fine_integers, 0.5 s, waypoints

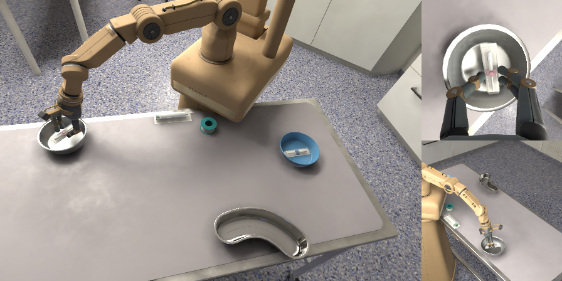R 513 -247 850, 33 -20 -92, 2 -97 22, 19, tips 0 -17 122, 10 16 123, -10 17 123. Camera 749 339 1529, -55 -24 -80, -52 85 11
51322,-24750,85014,28806,872,4924,1925,0,-1727,12202,967,1578,12329,-967,1698,12287

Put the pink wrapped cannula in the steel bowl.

51325,-24743,83614,28783,876,4903,496,0,-910,11905,967,773,12071,-967,1121,12131
